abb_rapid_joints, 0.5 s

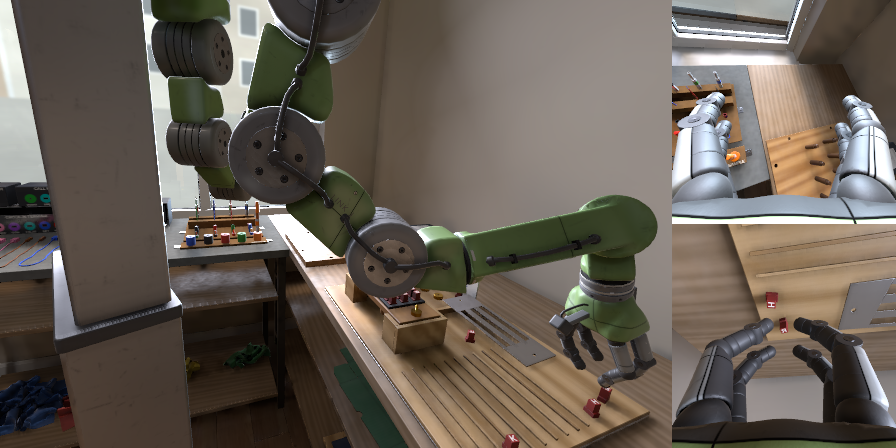R joints 37 -14 50 68 152 104 46, 468 -468 89, 30 -13 -95, 42 91 1, 22, tips 18 -19 147, 18 19 147, -18 18 147, -18 -18 147. L joints 42 2 40 100 146 108 -106, 498 571 352, 59 52 -62, 78 -57 26, 126, tips 18 74 147, 18 -74 147, -18 -74 147, -18 74 147. Torso joints 757. Base. Camera -149 -495 425, 64 72 -27, 75 -66 5
T_ROB_R: MoveAbsJ [37.3,-14.1,50.4,68.2,151.9,104.0,45.6], vmax, fine, tool0;
T_ROB_R: g_MoveTo 21.6;
T_ROB_R: Set_thumb [18.4,-18.8,146.9];
T_ROB_R: Set_index [18.4,18.8,146.7];
T_ROB_R: Set_middle [-18.4,18.1,146.8];
T_ROB_R: Set_ring [-18.4,-18.4,146.8];
T_ROB_L: MoveAbsJ [42.1,1.6,39.9,99.7,145.7,108.4,-106.0], vmax, fine, tool0;
T_ROB_L: g_MoveTo 126.1;
T_ROB_L: Set_thumb [18.4,74.0,146.6];
T_ROB_L: Set_index [18.4,-74.1,146.5];
T_ROB_L: Set_middle [-18.4,-74.1,146.5];
T_ROB_L: Set_ring [-18.4,74.1,146.5];
Set_torso [756.9];
Set_base [0.0,0.0,0.0];

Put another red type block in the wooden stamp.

T_ROB_R: MoveAbsJ [39.1,-13.1,45.6,67.5,154.6,96.1,50.9], vmax, fine, tool0;
T_ROB_R: g_MoveTo 21.8;
T_ROB_R: Set_thumb [18.4,-18.7,146.9];
T_ROB_R: Set_index [18.4,19.5,146.7];
T_ROB_R: Set_middle [-18.4,17.7,146.4];
T_ROB_R: Set_ring [-18.4,-18.1,146.4];
T_ROB_L: MoveAbsJ [42.0,1.5,39.9,99.8,145.6,108.4,-105.9], vmax, fine, tool0;
